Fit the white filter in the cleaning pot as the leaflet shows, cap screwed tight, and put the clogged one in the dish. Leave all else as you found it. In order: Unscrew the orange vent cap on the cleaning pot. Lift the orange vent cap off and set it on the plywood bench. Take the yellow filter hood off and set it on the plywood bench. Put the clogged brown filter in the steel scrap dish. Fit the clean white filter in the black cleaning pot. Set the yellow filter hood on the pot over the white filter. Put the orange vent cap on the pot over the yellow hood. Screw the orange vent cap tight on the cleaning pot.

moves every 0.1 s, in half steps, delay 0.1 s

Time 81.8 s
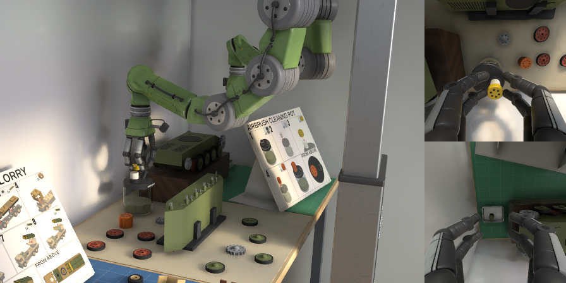C513 R524600791500600500464500407050t518467647i518533647m482533646r482467647e558550723 L450618665500600500461500408022t519520645i518482645m482479647r482522647e511565620

L503518496
L501514497
hold
hold
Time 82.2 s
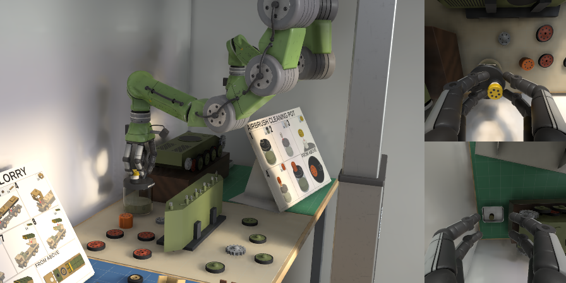C513 R524600791500600500464500407050t518467647i518533647m482533646r482467647e558550723 L450621665500600500461500408022t519520645i518482645m482479647r482522647e512567620

hold
hold
hold
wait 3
L501502497500498500500i500499500m500503499r500497499
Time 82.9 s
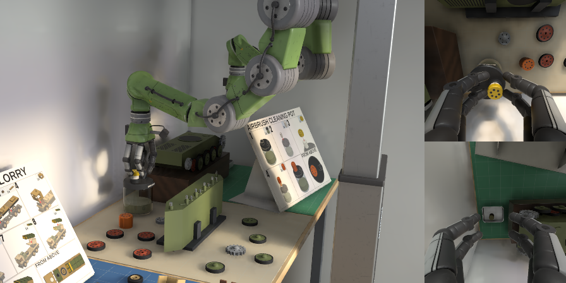C513 R524600791500600500464500407050t518467647i518533647m482533646r482467647e558550723 L450621665500600500461500408022t519520645i518482645m482479647r482522647e512567620

L501502497500496500500t500504501i500494501m500498500r500501500
L502500499501496502500t500508501i500490501m500494500r500506500
Lt500508501i500491501m500493500r500507500
L503498496500500500500r500506500
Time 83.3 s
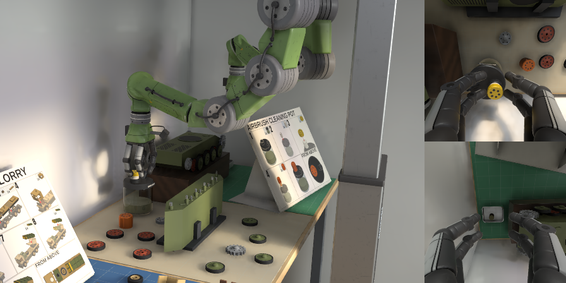C513 R524600791500600500464500407050t518467647i518533647m482533646r482467647e558550723 L450622665500600500463500407034t519526646i518475646m482475647r482525647e512567620

L503494496t500501500i500498500m500498500r500502500
L501482497500504500500
L500468496
L498464488
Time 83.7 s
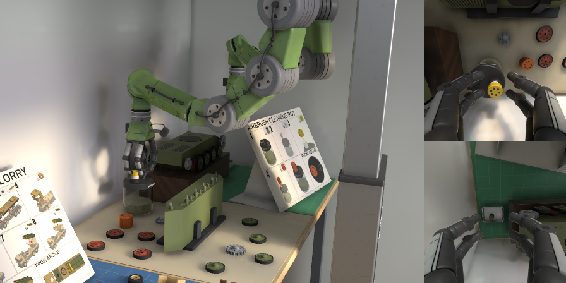C513 R524600791500600500464500407050t518467647i518533647m482533646r482467647e558550723 L450619665500600500461500408040t519528646i518472646m482472647r482528647e512567620

L495468473500498500500
L490488451500492500500
L486512432500486500500
L482536421500482500500
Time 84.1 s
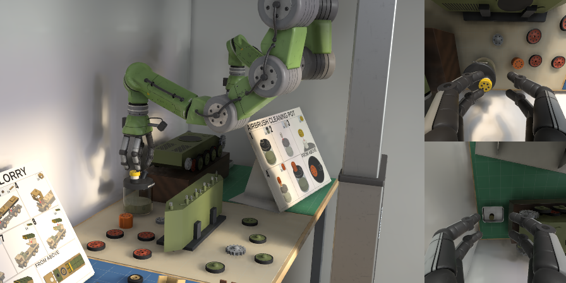C513 R524600791500600500464500407050t518467647i518533647m482533646r482467647e558550723 L448615658500600500465500406040t519528646i518472646m482472647r482528647e512566617

L480556417500480500500
L484574433500480500500
L490584453500482500500
L494574472498488501500
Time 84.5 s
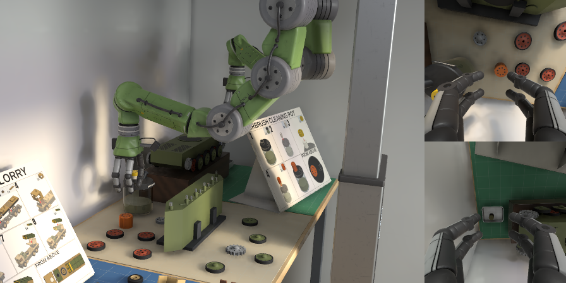C513 R524600791500600500464500407050t518467647i518533647m482533646r482467647e558550723 L444629643501600500479500402040t519528646i518472646m482472647r482528647e514570611

L498558483499492503500
L500536491501494502500
L502518495
hold
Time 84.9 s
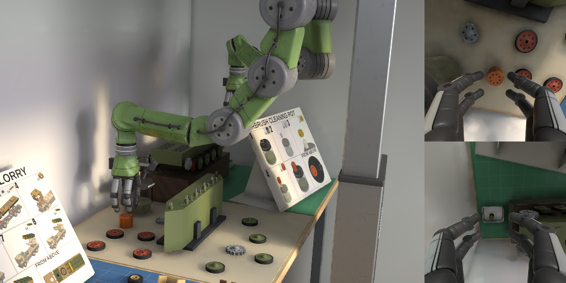C513 R524600791500600500464500407050t518467647i518533647m482533646r482467647e558550723 L443640640501600500485500401040t519528646i518472646m482472647r482528647e514572609

L502500499
hold
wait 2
L502510499t500498500i500502500m500503500r500497500
L502522499t500492498i500512497m500513497r500487497
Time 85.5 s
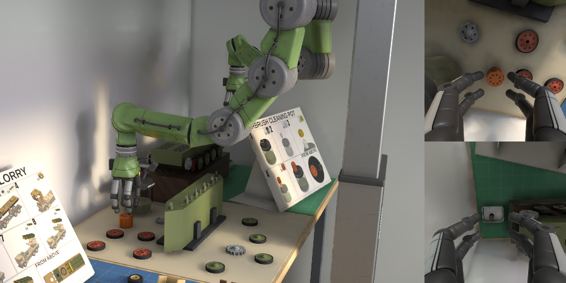C513 R524600791500600500464500407050t518467647i518533647m482533646r482467647e558550723 L443640640500600500485500401040t519528646i518472646m482472647r482528647e514572609

L502532499t500498499i500503499m500503499r500497499
L499534498t500491498i500512497m500512497r500488497
L501528497t500501502i500499502m500499502r500501502
L501518497t500498502i500501502m500501502r500499502
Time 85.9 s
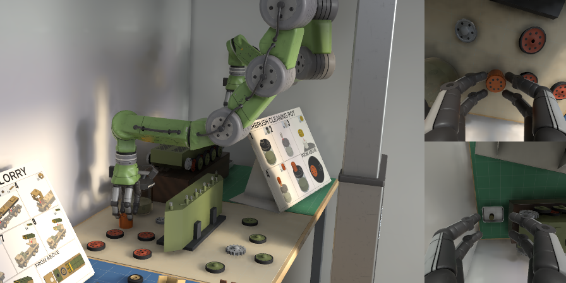C513 R524600791500600500464500407050t518467647i518533647m482533646r482467647e558550723 L443647640500600500484500401027t519522645i518480645m482480645r482520645e513572610

L503512496t500498500i500503500m500504500r500496500
L501504497t500482493i500525490m500525489r500475489
Lt500472486i500539479m500539478r500461478
Li500536480m500534480r500464479
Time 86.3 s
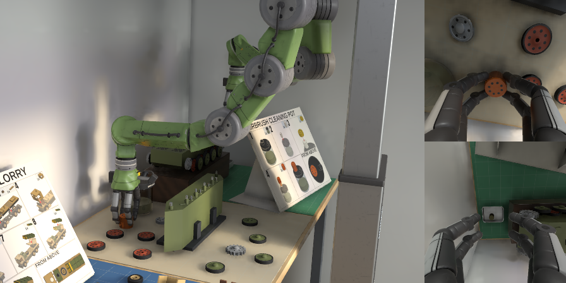C513 R524600791500600500464500407050t518467647i518533647m482533646r482467647e558550723 L443649640500600500484500401020t519518646i518483645m482484645r482517646e513573610

Lt499478490i500532483m500529484r500469483
Lt499481491i500529485m500526486r500472485
L502496499t499484493i500526488m500523489r500475488
L502484499i500525489m500522490r500476489
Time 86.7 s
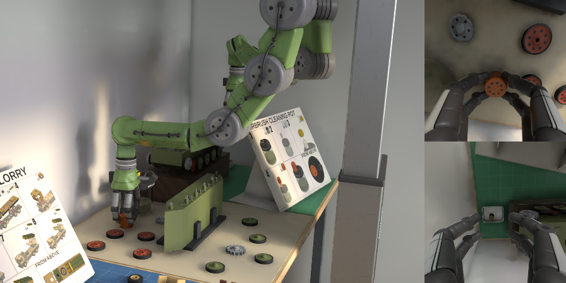C513 R524600791500600500464500407050t518467647i518533647m482533646r482467647e558550723 L443649640500600500484500401017t520517645i518483645m482486645r482515645e513573610

L502466499t498485494i500524489
L500442500500498500500m500521490r500477490
L501422506500494500500i500523489r500478490
L504406516500488500500t499486494i500523490m500520491
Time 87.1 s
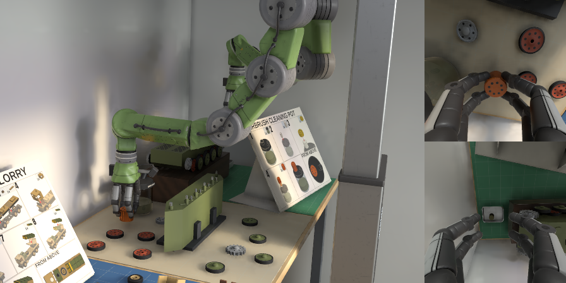C513 R524600791500600500464500407050t518467647i518533647m482533646r482467647e558550723 L443642640500600500485500401018t519517645i518483645m482486645r482516645e514572609

L505400529500478500500i500522490m500519492r500479491
L505404547499464498500
L506416565499452498500i501521490m501518492r501480491
L506432579499444498500t499487495i501521491
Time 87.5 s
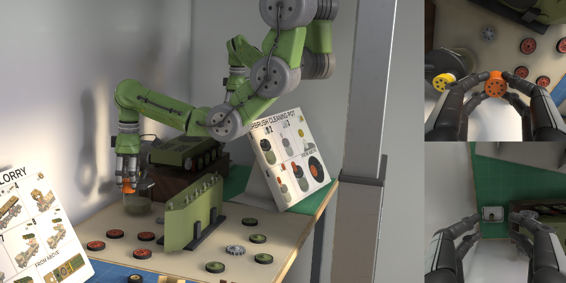C513 R524600791500600500464500407050t518467647i518533647m482533646r482467647e558550723 L444622647499600500502500400018t519517645i518483645m482485645r482516645e513569612

L508450582499442498500i501521491m501518492
L509468568502450499500i501521491r501480492
L506480549502462499500
L504494525502478499500
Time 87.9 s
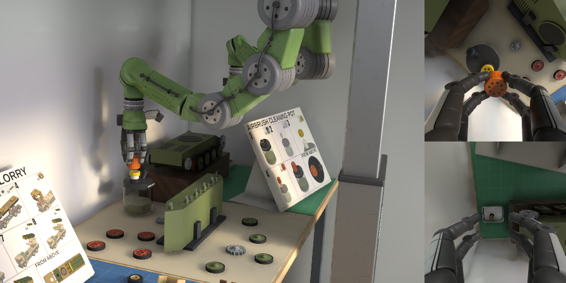C513 R524600791500600500464500407050t518467647i518533647m482533646r482467647e558550723 L445611663500600499541500409018t519518645i518483645m482485645r482516645e508565621

L503502510i501520491m501517493r501481492
L502504499500498500500
hold
L501498497503500501500t499488495i501519492m501516493r501481492
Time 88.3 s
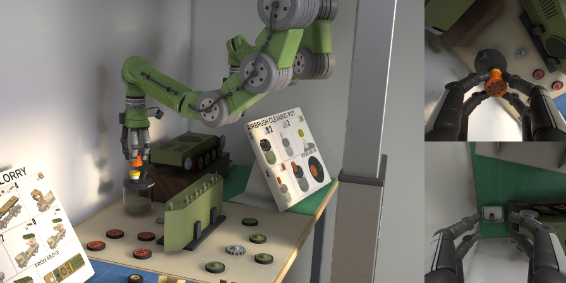C513 R524600791500600500464500407050t518467647i518533647m482533646r482467647e558550722 L446611667500600499550499413018t519518646i518483645m482485645r482516645e507564623

hold
hold
L501512497501496502500
L500526500503492505500
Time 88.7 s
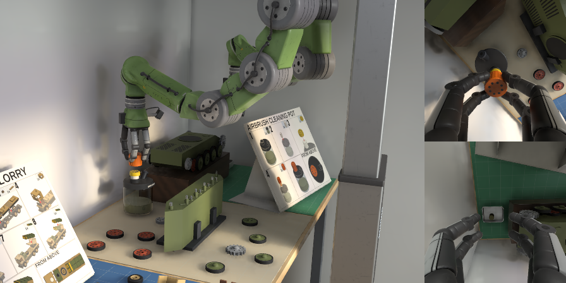C513 R524600791500600500464500407050t518467647i518533647m482533646r482467647e558550723 L446611667500600500550500413018t519518646i518483645m482485645r482516645e507564623

L502534499507486508500t499487495i501520491m501516493r501481492
L504536495507478510500
L507532492508466507500
L509530491509454504500
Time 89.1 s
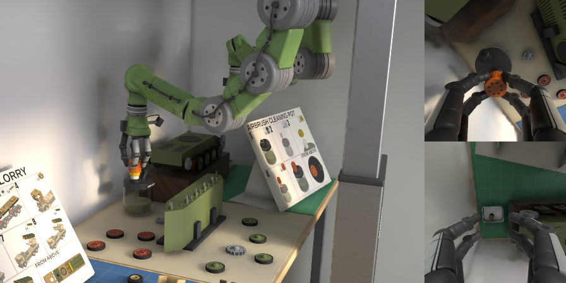C513 R524600791500600500464500407050t518467647i518533647m482533646r482467647e558550723 L445617667495600504559506420018t519517645i518483645m482485645r482516645e510568620

L501514497508444502500i501520491m501516493r501481492
L497506499506440499500i501520491m501516493r501481492
L496502502502446495500i501520491m501516493r501481492
L498502501498460492500i501520491m501516493r501481492
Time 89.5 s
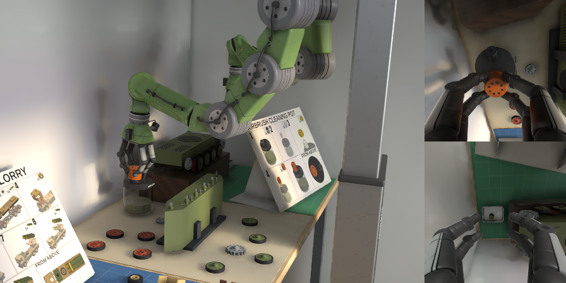C513 R524600791500600500464500407050t518467647i518533647m482533646r482467647e558550723 L445622667492599506585510449018t519518645i518483645m482485645r482516645e513570619

L498502501494478489500i501520491m501516493r501481492
L499506498493492488500i501520491m501516493r501481492
Li501520491m501516493r501482492
L504502498498500496500i501520491m502516493r502482492
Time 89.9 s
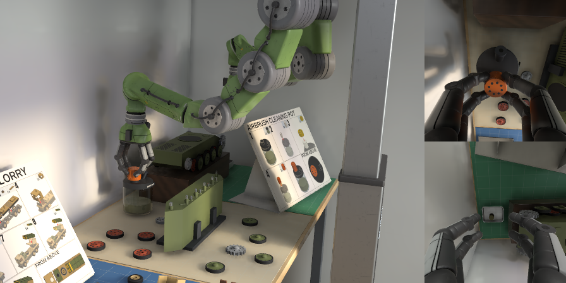C513 R524600791500600500464500407050t518467647i518533647m482533646r482467647e558550723 L445622667498600501594502466018t519517645i518483645m482485645r482516645e508567622

Li502520491m502516493r502481492
Li502520491m502517493r502481492
L504502498500510500500i502520491m502517493r502481492
L504504498500550500500i502520491m502517493r502481492
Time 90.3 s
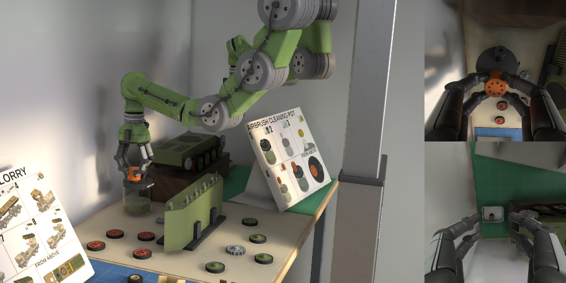C513 R524600791500600500464500407050t518467647i518533647m482533646r482467647e558550723 L445622667500600500594500467018t519517645i518483645m482485645r482516645e507567622

L504506500500592500500t498487495i502520491m502516493r502481492
L504506500500612500500i502520491m502516493r502481492
L504506500500616500500i502520491m502516493r502481492
L504506500500618500500i502520491m502517493r502481492
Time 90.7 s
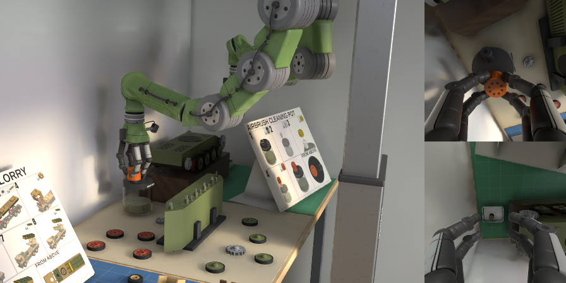C513 R524600791500600500464500407050t518467647i518533647m482533646r482467647e558550723 L445622667499600500563500422018t519518646i518483645m482485645r482516645e508566622

L504506500499618498500i502521491m502517493r502481492
L506506499499618498500i502521491m502517493r502480492
L506506499500618500500i502520491m502517493r502480492
L506506499500618500500i502520491m502517493r502480492
